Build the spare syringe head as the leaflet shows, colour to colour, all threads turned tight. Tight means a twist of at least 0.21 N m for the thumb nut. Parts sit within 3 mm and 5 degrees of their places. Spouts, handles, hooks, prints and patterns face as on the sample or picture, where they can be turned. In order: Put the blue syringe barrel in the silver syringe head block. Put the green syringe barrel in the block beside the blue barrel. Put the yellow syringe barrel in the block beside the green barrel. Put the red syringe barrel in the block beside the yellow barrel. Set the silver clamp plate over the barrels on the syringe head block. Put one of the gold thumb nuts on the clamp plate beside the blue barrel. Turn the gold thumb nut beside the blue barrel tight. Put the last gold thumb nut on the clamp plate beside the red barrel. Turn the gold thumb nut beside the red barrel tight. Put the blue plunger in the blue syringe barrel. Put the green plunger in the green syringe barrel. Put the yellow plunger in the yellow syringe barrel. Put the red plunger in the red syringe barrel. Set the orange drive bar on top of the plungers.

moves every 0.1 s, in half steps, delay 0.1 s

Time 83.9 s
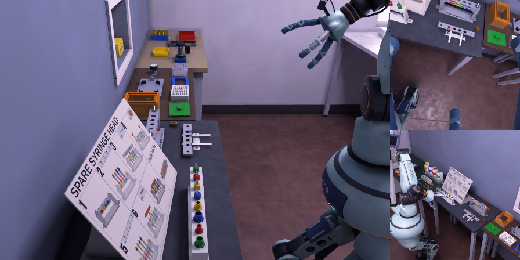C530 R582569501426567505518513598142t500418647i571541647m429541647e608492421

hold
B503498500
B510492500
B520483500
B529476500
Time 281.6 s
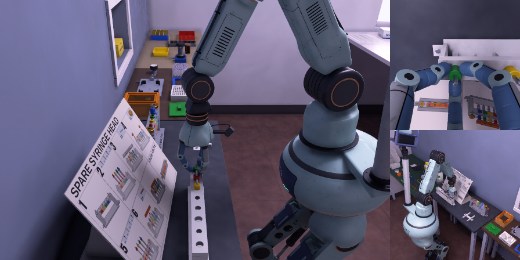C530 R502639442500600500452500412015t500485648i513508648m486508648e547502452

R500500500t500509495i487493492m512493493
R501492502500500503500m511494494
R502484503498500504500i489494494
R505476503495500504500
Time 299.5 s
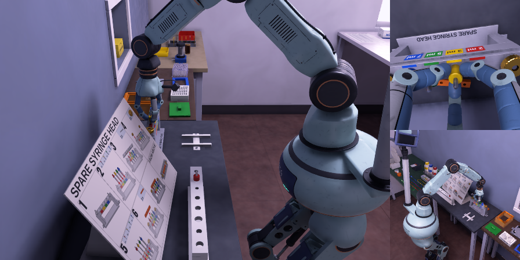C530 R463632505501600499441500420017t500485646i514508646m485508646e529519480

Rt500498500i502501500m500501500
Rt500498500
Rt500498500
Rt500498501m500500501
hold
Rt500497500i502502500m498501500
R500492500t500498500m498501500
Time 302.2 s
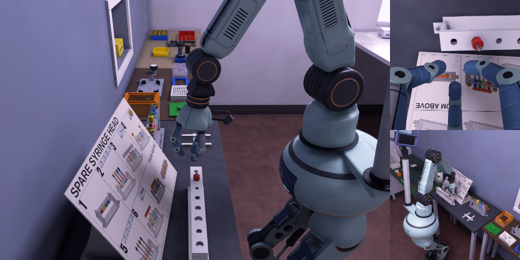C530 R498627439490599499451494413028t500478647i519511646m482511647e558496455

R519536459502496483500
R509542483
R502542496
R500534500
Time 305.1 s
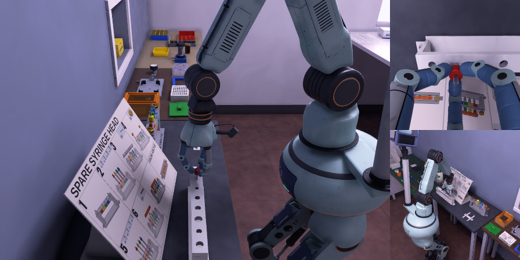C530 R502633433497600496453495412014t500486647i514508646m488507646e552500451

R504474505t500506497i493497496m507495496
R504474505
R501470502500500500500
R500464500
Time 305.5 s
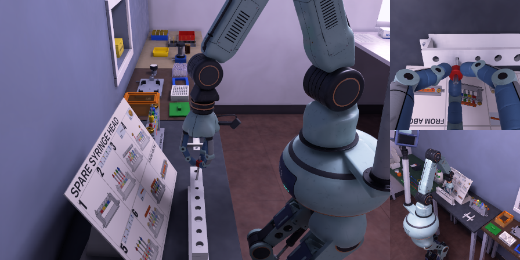C530 R503627434496600495452494412014t500486646i514508646m488507646e558497453

R500454500
R498444501
R492448512499502506500
R484458528499502511500
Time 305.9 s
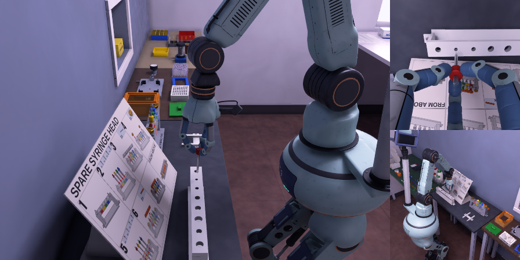C530 R503616434495600495452493412014t500486646i514508646m488507646e565494455

R473476547498504514500
R462488564499506518500
R452496574502504524500
R447498581504504525500t500507497i492496497m508495496
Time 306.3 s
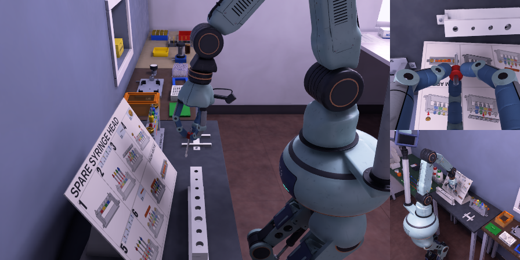C530 R496611446482598494451486414014t500486646i514508646m488507646e571492458

R448500585507506525500i491496496m509495495
R448500582507506525500t500508496i489495495m510494495
R447500584508506517500
R443500586509508505500
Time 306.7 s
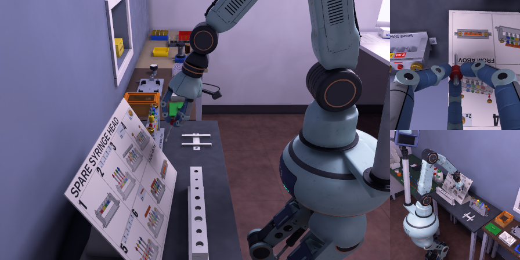C530 R484611464465594499451481415013t500487646i514508646m488507646e570492460

R442500587507508492500
R442500585505506481500
R446498579501504476500
R449498574499504473500
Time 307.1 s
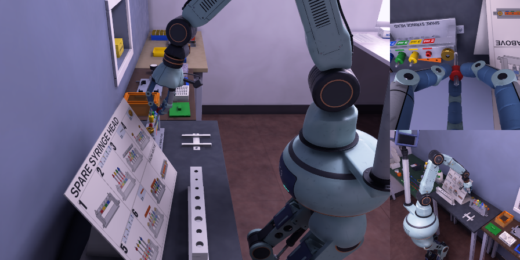C530 R472611483474596504445489417013t500487646i513508646m488507647e558496464

R456500561496504473500t500506497i492495496m509495495
R465500546494504474500t500505498i493496497m507496496
R475498533495504478500
R487500518498502484500
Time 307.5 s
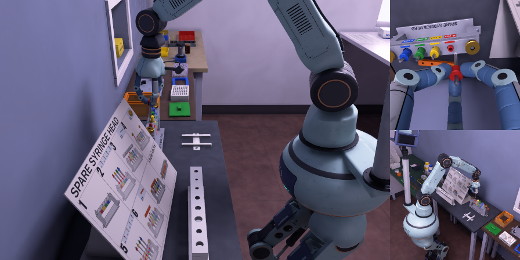C530 R464611496495600501442497419014t500486646i514508646m488507646e542506472

R495500509498502491500
hold
hold
hold
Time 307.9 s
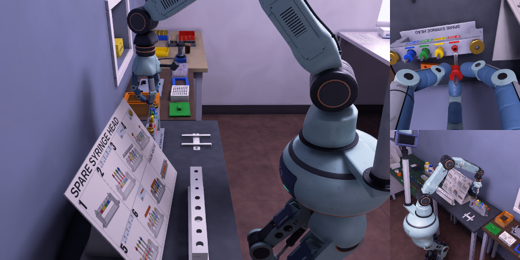C530 R463611497500600500440500420014t500486646i514508646m488507646e537510474

R500508500500500497500
R500516500501500494500
R500518500
R500516500
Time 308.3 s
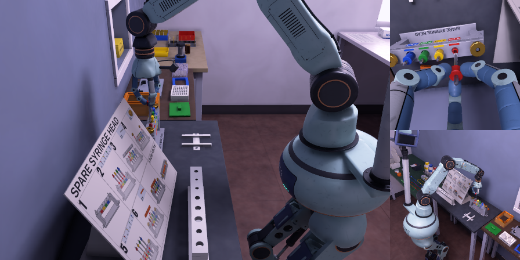C530 R463613497503600500441501420014t500486646i514508646m488507646e536511474

R500516500
R500516500
R500510500
hold
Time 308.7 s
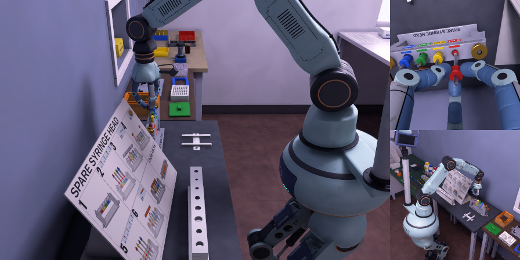C530 R463616497503600500441501420014t500486646i514508646m488507646e535512474

Rt500507497i492496496m508496496
Rt500507496i491495495m509495495
R500504500t500508496i489494495m510494495
R500512500
R500520500t500507497i491495496m509495496
R500530500i490494495m510494495
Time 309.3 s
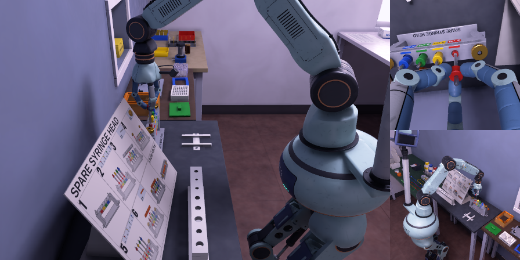C530 R463617497503600500440501420013t500487646i513508646m488507646e534512474

R500538500
R500540500
R500540500t500508496
R500538500
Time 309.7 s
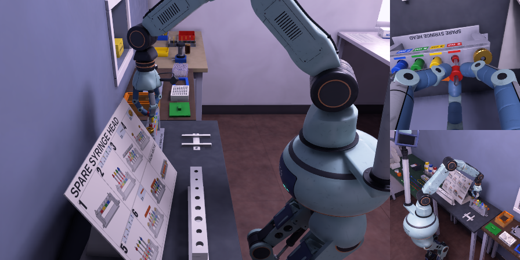C530 R463624497503600500441501420013t500487646i513508646m488507646e532515475

R500534500
R500526500
R500520500
hold
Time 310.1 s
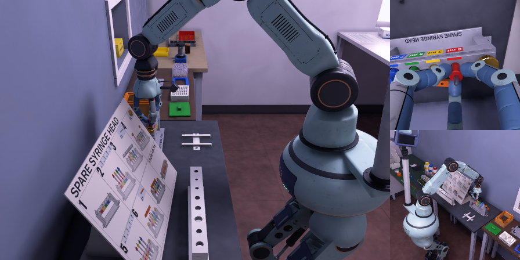C530 R463630497503600500441501420013t500487646i513508646m488507646e529517476

R499506498
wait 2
Rt500506497i492496496m508496496
Rt500502499i497499499m503499499
Rt500499500i501501500m499501500
Rt500497500i503502500m497502500
Rt500497500i503502500m497502500
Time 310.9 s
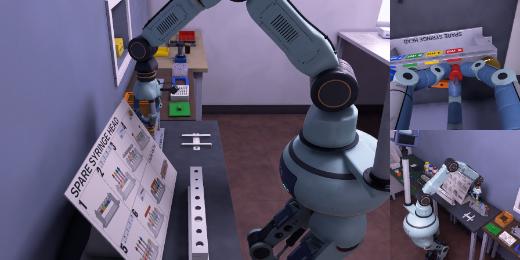C530 R463631497503600500441501420015t500486646i514508646m487507646e529518476

Ri502501500
Rt500498500i500500501m498501500
Rt500498500
Rt500498500i500500501
Ri501500500
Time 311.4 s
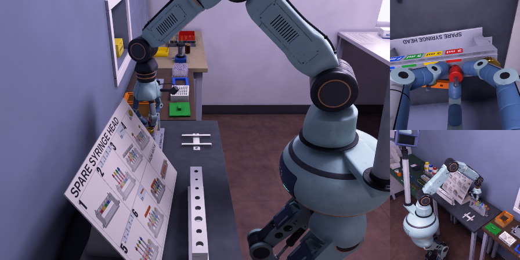C530 R463631497503600500441501420022t500481646i517510647m484509646e529518476

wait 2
R500490500t500491501i508504500m492505501
R500480500
R501466502i506504500m493504500
R498456501t500497500
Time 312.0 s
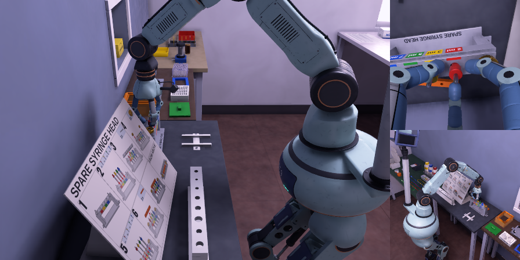C530 R463629497503600500441501420035t500474647i522512647m478513647e530517476

R493458503500508500500
R488468507500518500500
R476478514500526500500
R463490522500534500500
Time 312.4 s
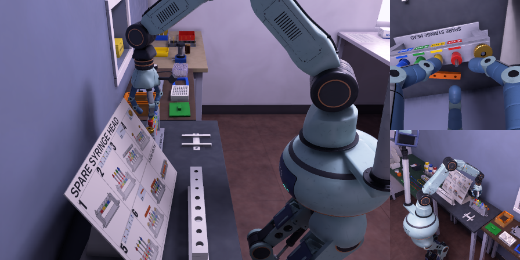C530 R461621498502600500435501424041t500471647i524514647m475514647e532515475

R453504527501536502500
R447514530501536502500
R447528530500536500500
R447540530501536502500
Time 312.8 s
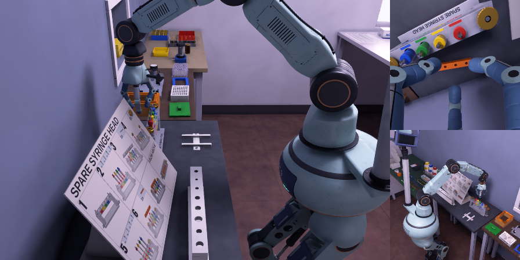C530 R452621504502600500418501443041t500471647i524514647m475514647e526522479

R450548527501536502500
R456552525501536502500
R463556522501536502500
R473558517501538502500
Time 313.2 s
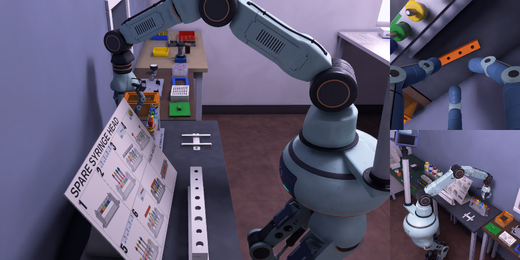C530 R441630510502600500405502468041t500471647i524514647m475514647e517536483

R480554511501538502500
R488548507501536502500
R493538503500536503500
R498528501500534503500
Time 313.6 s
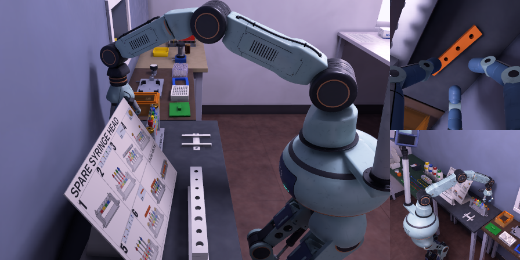C530 R436642513501600500400501496041t500471647i524514647m475514647e512547486

R500520500501528502500
R500512500501522502500
R500506500500512500500
hold
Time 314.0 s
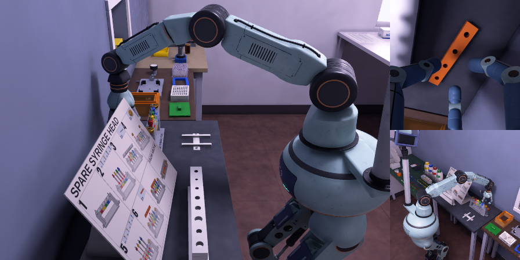C530 R436647513500600500402500518041t500471647i524514647m475514647e511549486

hold
hold
R501520502
R502540503
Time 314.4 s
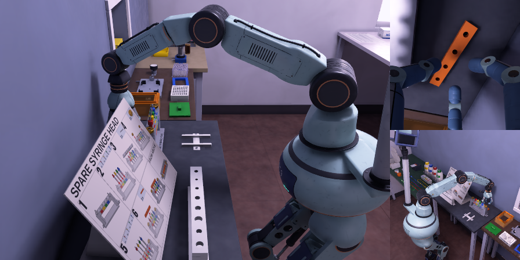C530 R436648513500600500402500520041t500471647i524514647m475514647e511549486

R502544503
R501536502
R500526500
R500520500
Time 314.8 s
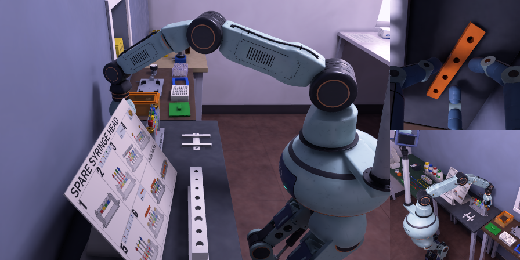C530 R436656513500600500402500520041t500471647i524514647m475514647e510554487

hold
R500502500
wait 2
R500502500t500506500i495497500m504498500
hold
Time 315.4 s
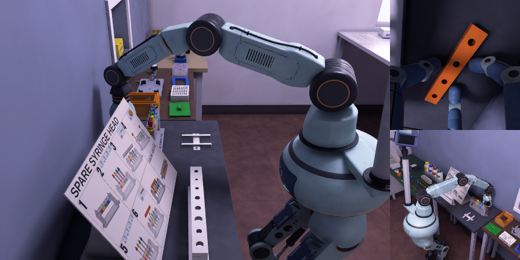C530 R436658513500600500402500520041t500472647i524514647m475514647e509556487

R501502502t500506500m504498500
Rt500504500i496497500m504497500
Rt500501500i499499500m501499500
Rt500504498i495497498m504497498
Rt500505498i494496497m504497498
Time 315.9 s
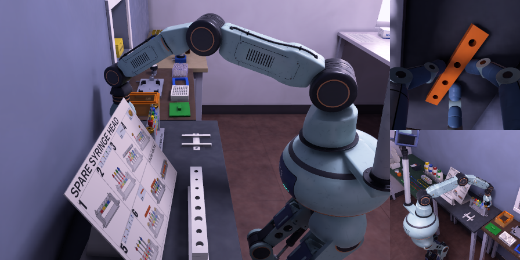C530 R436658513500600500402500520030t500478647i520512647m480512647e509556487

Rt500506498i494496497m505497498
Ri496496498
R500494500t500506498
R500486500t500505498m502497499
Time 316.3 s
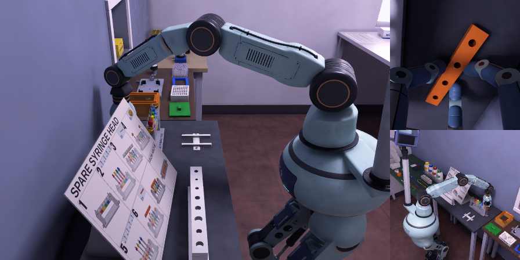C530 R436659514500600500402500520026t500479647i517511646m482511646e509556487

R500478500m502496499
R500470500
R500456500
R502444499i496496498m503497498
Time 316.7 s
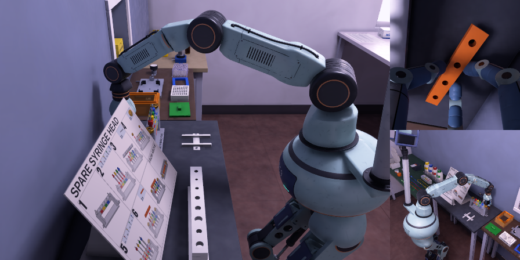C530 R436654513500600500402500520026t500479647i517511646m482511646e510553487

R510434497500498500500
R522432495500494500500
R535428493500488500500
R545428489500486500500
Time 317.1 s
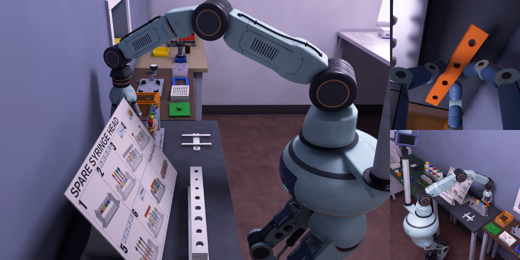C530 R439641513500600500402500518025t500479647i516511646m483511645e514542486

R551428487500486500500
R553432486499486498500
R544442488500484497500
R537454491500486497500
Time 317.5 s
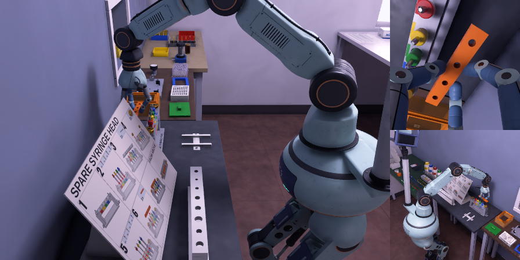C530 R449625510499600500400499507025t500479647i516511646m483511645e524525482

R525468493499488498500
R515478496499492498500
R507490499500496500500
R501498502500498500500
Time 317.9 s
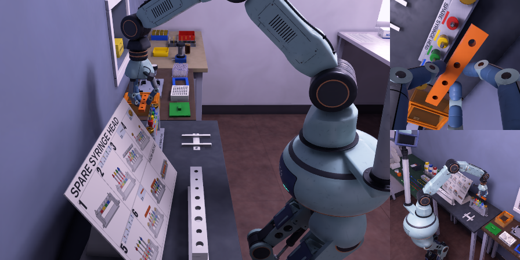C530 R455617509500600500400500498025t500479647i516511646m483511645e529518480

hold
hold
R510506500499502496500
R523512500498502491500
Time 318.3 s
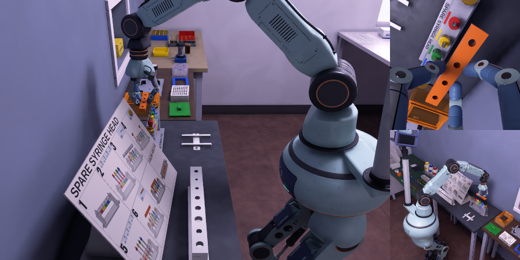C530 R455617509500600500400500497025t500479647i516511646m483511645e530518480

R526516500
R521518501
R513518500
R506516501
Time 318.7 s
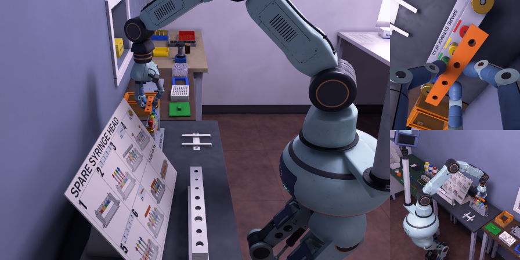C530 R460620509504600499400504498025t500479647i516511646m483511645e530518481

R502516499
R500514500
R500514500
R500514500
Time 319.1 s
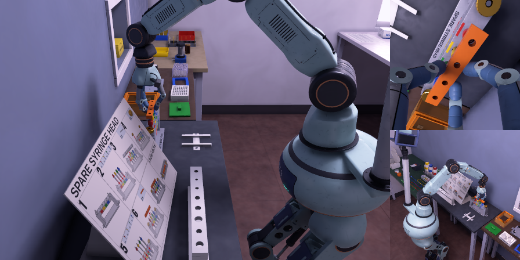C530 R461624509504600499400504498025t500479647i516511646m483511645e529519481

R500512500
R500512500
hold
hold
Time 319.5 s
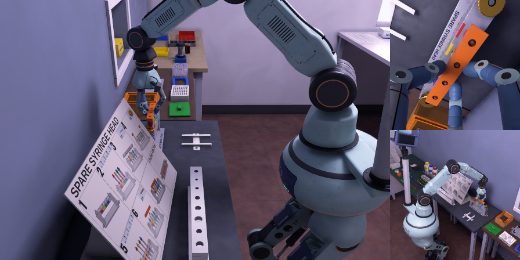C530 R461627509504600499400504498025t500479647i516511646m483511645e528520481

hold
Rt500504498i498497499m501498499
Rt500500499i502500500m498500500
Rt500494500i507503501m493503501
Rt500493500i509504501m492503501
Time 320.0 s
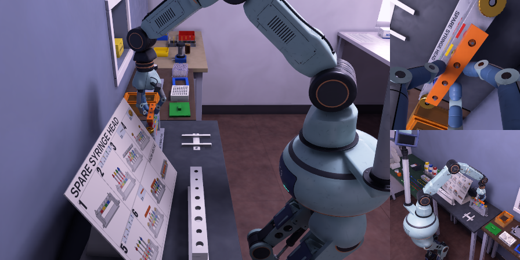C530 R461627509504600499400504498026t500478647i516511646m483511645e528520481

Rt500494500i508503501m493503501
Ri504502500
Rt500499500
hold
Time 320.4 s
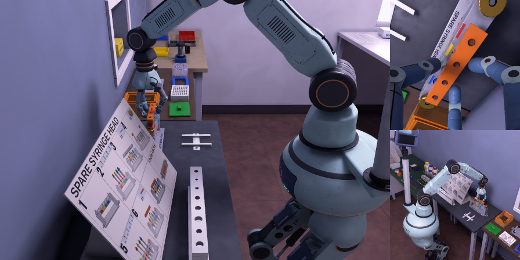C530 R461627509504600499400504498043t500471647i525515647m475514646e528520481

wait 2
R500492500
R500482500
R500472500
R500462500
